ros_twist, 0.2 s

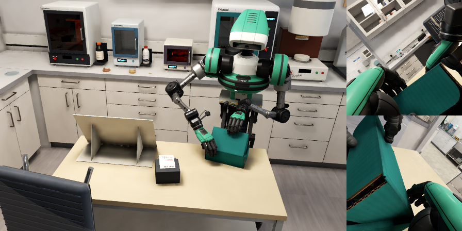R 491 -122 897, -2 17 -99, 64 76 12, 80, tips 15 -1 124, 21 94 125, 4 94 125, -13 95 122, -28 95 107. L 419 -20 988, 54 -10 -84, -82 15 -55, 42, tips 15 -18 125, 21 -74 125, 4 -76 125, -12 -76 121, -28 -78 109. Base. Camera 1925 39 1818, -87 -23 -45, -27 96 3

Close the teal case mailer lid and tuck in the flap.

right_twist: {linear: {x: 0.000, y: 0.000, z: 0.000}, angular: {x: 0.00, y: 0.00, z: 0.00}}
right_gripper: {position: 0.079}
right_thumb: {thumb_x: 0.000, thumb_y: 0.000, thumb_z: 0.000}
right_index: {index_x: 0.000, index_y: 0.000, index_z: 0.000}
right_middle: {middle_x: 0.000, middle_y: 0.000, middle_z: 0.000}
right_ring: {ring_x: 0.000, ring_y: 0.000, ring_z: 0.000}
right_little: {little_x: 0.000, little_y: 0.000, little_z: 0.000}
left_twist: {linear: {x: 0.009, y: -0.001, z: -0.034}, angular: {x: 0.00, y: 0.00, z: 0.00}}
left_gripper: {position: 0.043}
left_thumb: {thumb_x: -0.002, thumb_y: 0.002, thumb_z: -0.005}
left_index: {index_x: 0.000, index_y: -0.005, index_z: -0.001}
left_middle: {middle_x: 0.000, middle_y: 0.000, middle_z: 0.000}
left_ring: {ring_x: 0.000, ring_y: 0.000, ring_z: 0.000}
left_little: {little_x: 0.000, little_y: 0.000, little_z: 0.000}
cmd_vel: {linear: {x: 0.000, y: 0.000}, angular: {z: 0.00}}
